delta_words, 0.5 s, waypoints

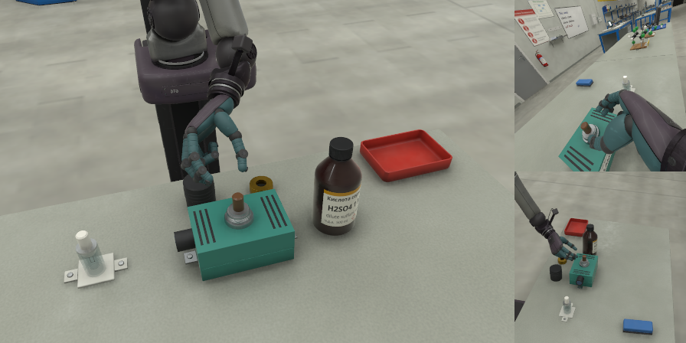R -69 445 558, 38 59 -72, -89 0 -46, 47, tips 15 16 125, 23 78 126, 6 78 125, -10 40 66, -21 40 60. Camera 587, -2 63 78, 100 3 0

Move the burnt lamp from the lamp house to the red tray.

R right 16 down 25 near 30 tipaway 0 close 17t500508500i500488500m500490500r500500500l499500499
